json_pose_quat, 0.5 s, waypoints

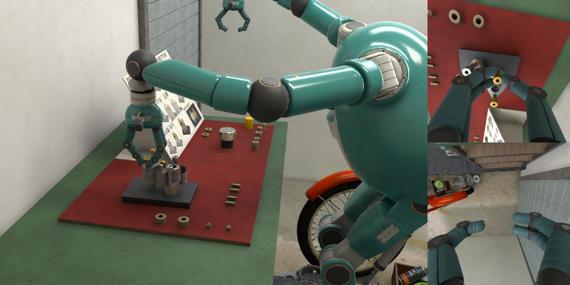R 540 -526 297, 1 0 -100, 100 1 1, 42, tips 0 -30 129, 12 29 130, -12 29 130. L 610 404 129, 0 0 -100, 99 10 0, 8, tips 0 13 146, 12 -11 147, -12 -14 147. Base. Camera 262 1387 610, 16 -91 -39, -98 -19 2
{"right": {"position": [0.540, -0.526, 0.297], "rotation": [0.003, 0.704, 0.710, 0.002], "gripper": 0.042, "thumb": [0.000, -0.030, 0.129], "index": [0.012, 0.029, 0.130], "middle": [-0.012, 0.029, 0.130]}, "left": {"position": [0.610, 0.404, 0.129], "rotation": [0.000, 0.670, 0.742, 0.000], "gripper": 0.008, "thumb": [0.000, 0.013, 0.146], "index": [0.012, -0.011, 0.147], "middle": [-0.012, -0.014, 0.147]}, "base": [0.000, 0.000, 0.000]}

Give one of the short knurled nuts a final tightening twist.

{"left": {"position": [0.612, 0.404, 0.129], "rotation": [0.003, 0.747, 0.665, -0.003], "gripper": 0.000, "thumb": [0.000, 0.001, 0.141], "index": [0.012, -0.002, 0.144], "middle": [-0.012, -0.007, 0.144]}}
